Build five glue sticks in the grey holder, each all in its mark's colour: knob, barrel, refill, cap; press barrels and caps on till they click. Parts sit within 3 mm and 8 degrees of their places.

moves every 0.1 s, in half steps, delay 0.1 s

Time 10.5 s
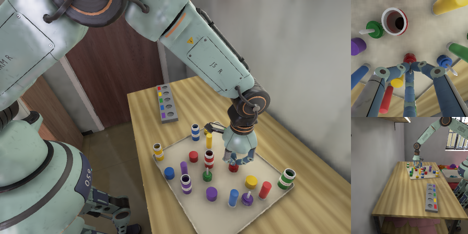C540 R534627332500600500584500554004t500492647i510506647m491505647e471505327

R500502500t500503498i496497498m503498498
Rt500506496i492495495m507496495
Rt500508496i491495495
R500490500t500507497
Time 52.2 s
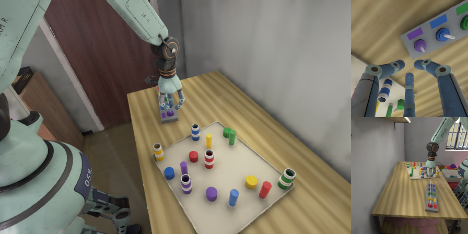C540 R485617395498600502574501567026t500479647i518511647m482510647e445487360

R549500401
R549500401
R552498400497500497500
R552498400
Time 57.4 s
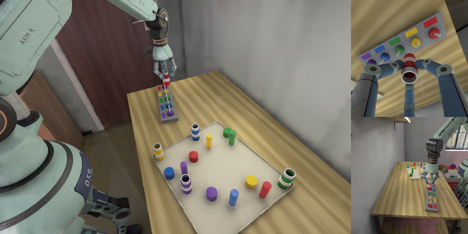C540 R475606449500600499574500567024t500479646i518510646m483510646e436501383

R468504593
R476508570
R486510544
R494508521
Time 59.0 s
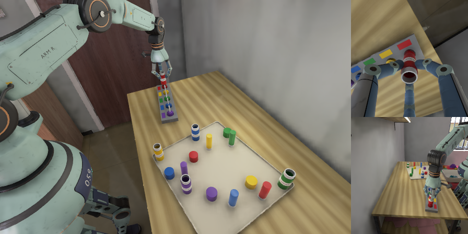C540 R469618469499600499574501567024t500479646i518510646m483510646e433524397

R500514500
R500514500
R500516500
R500516500
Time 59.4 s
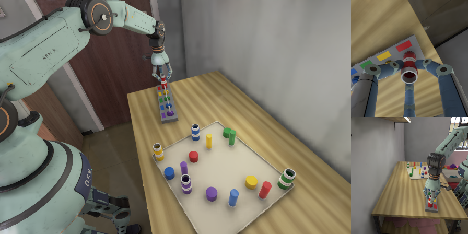C540 R469621469499600500574501567024t500480646i518510646m483510646e434526397

R500522500
R500528500
R500532500
R500532500
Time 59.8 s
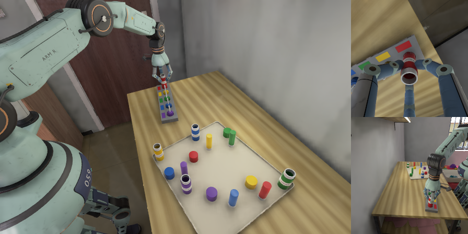C540 R469622469500600500574500567024t500479646i517509645m483510646e434527397

hold
hold
R500516500
R500502500
R500494500
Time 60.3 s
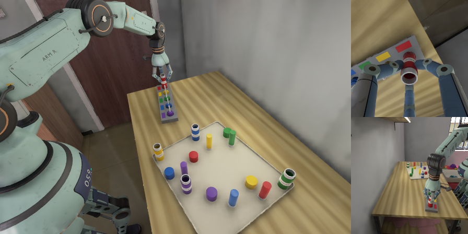C540 R469622469500600500574500567024t500479645i518510645m483510646e434527397

R500490500
R500490500
hold
hold
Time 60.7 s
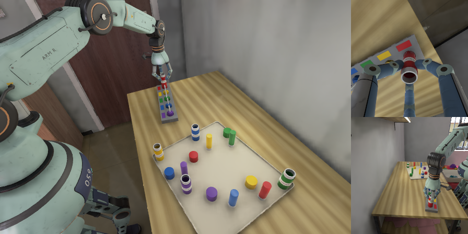C540 R469620469500600500574501567025t500479646i518510646m483510646e434526397

hold
R500508500
R500516500t500509496i488493494m512493494
R500514500t500503499i496498498m504497498
Rt500499500i501501500m499501500
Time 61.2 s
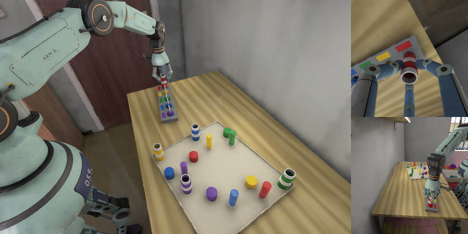C540 R469622469500600500574501567025t500479646i518510646m483510646e434527397

Rt500497500i503502500m497502500
Rt500495500i504502500m496503500
R500504500t500492500i507504500m493504500
Rt500495501i505503501
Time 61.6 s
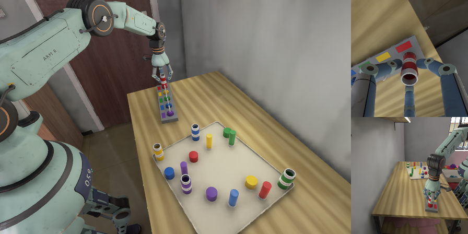C540 R469623469499600499574501567033t500474646i521512646m479512646e434527397

hold
hold
hold
R500478500
R500454494
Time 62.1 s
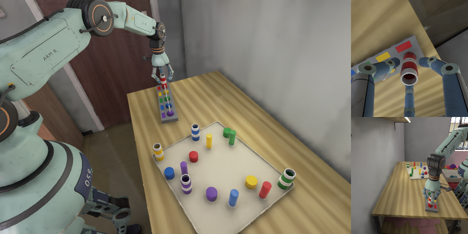C540 R469623469499600500574501567043t500471647i526514647m474515646e434527397

R498440470498502499500
R500436442498506499500
R499454415500510500500
R500480396500514500500
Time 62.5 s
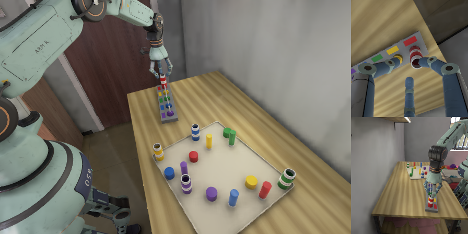C540 R469611462500600499575500566043t500471647i526514647m474515646e433513392

R499496391499518502500
R500504389497518501500
R501506387497518501500
R498504389498518499500
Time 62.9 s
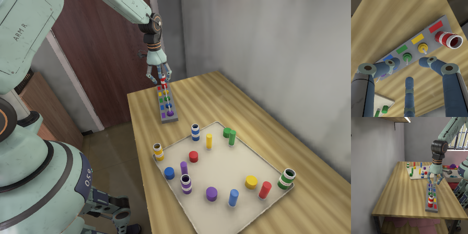C540 R469608442500600500582500558043t500471647i526514647m474515646e434494379

R499504391500518500500
R500506389499518502500
R500506389497516501500
R500504389498516499500
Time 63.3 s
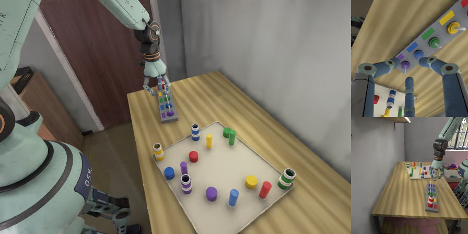C540 R469610414500600500590500544043t500471647i526514647m474515646e434484367

R500504389498518499500
R499504391498518499500
R499504391498518499500
R499504391499518502500
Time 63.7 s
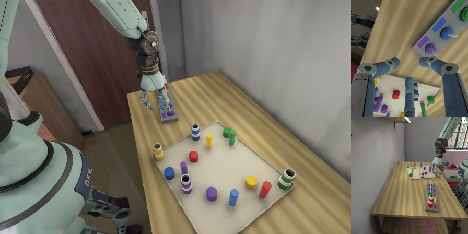C540 R469611390500600500595500532043t500471647i526514647m474515646e435477355

R499506387499518502500
R500506389498518499500
R501508394498516499500
R500514400498512499500
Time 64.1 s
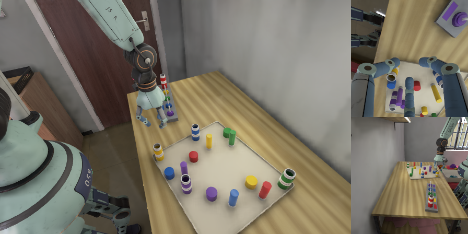C540 R469612366500600501598500519043t500471647i526514647m474515646e436472343

R501520428
R501524456498502499500
R500516483
hold
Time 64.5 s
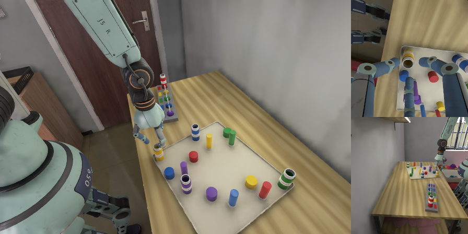C540 R469616349500600500599500513043t500471647i526514647m474515646e439473337

R500500500
hold
R500502500
R500512500
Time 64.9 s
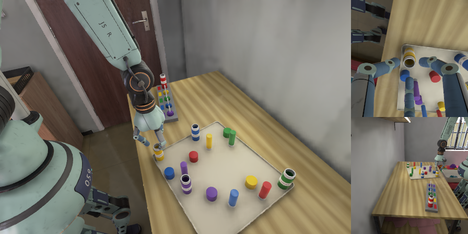C540 R469616349500600500599500513043t500471647i526514647m474515646e440473337

R500524500
R500536500
R500542500t500506500i495498500m503498501
R500536500
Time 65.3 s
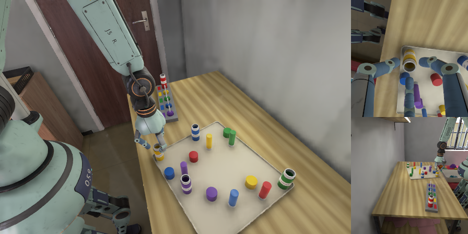C540 R469621349500600500599500513043t500471647i526514647m474515646e444476338

R500526500t500506500i495497500m504498500
R500514500t500506500i495497500m505497500
Rt500506500i495497500m505497500
Rt500503500i498499500m505497500
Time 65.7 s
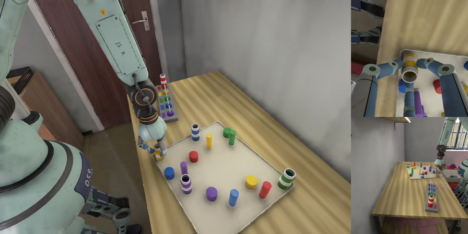C540 R469627349500600500599500513031t500478647i520512647m478513647e449481340

Ri498499499m501499499
Rt500506497i492495496m507496497
Rt500511495i486491493m512493494
R500496500
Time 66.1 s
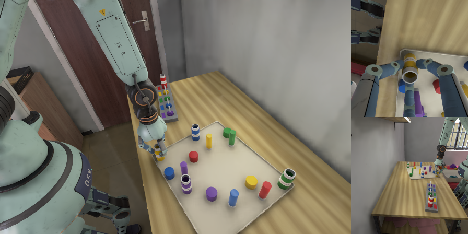C540 R469627349500600500599500513027t500480647i519512647m480511647e449481340

R501480504
R499464515
R501460545
R503462578
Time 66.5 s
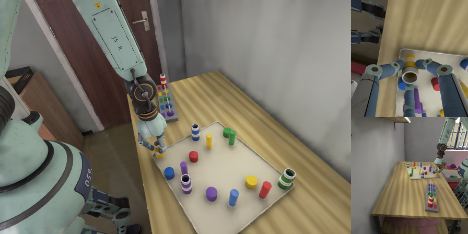C540 R469623350500600500599500513025t500481647i518511647m481511646e445478340

R503470597
R503478601m512493494
R503482603i488492494
R502482605t500511495i486491493m513493494
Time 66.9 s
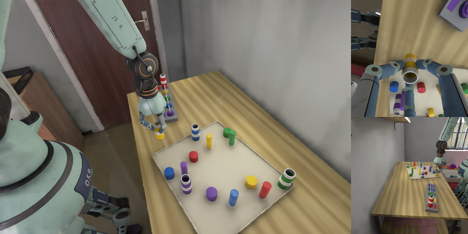C540 R470616369500600499599500513025t500481647i518511647m481511646e439476348

R502482605t500510496i488492494m511494495
R502482605i487492493m512493494
R503484603t500512495i485491493m513492494
R503484603t500510495i487492493m512493494
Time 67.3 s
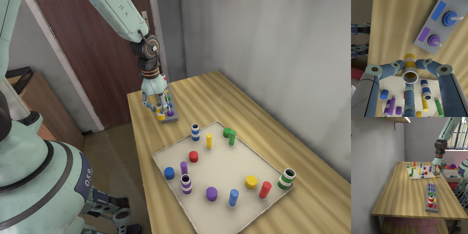C540 R470612392500600499599500513025t500481647i518511647m482511646e436478357

R503484603502500501500
R503482601
R503482601t500510496i488492494m511493495
R503484603502500501500
